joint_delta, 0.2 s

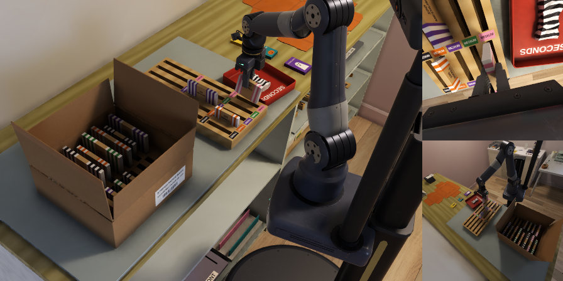R joints 39 25 94 0 61 -24, 380 -257 135, 0 -1 -100, -25 -97 1, 14. Torso joints 582. Base. Camera 66 1012 1121, 23 -68 -70, -93 -37 6

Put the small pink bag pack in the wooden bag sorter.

R500504509493483504496 B500500500
